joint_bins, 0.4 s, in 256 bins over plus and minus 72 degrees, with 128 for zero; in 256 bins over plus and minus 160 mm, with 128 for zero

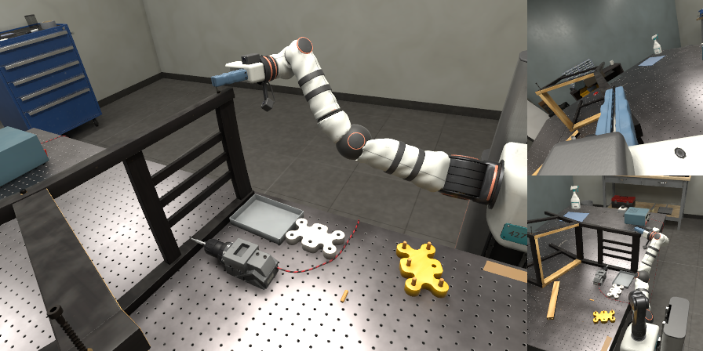R joints 127 68 52 33 -88 -31, 250 -709 356, 91 -41 5, -40 -90 -16, 3. Torso joints 490. Camera 876 -182 627, -68 -47 -56, -51 86 -10

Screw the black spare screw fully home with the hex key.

112 134 139 137 129 138 0 128
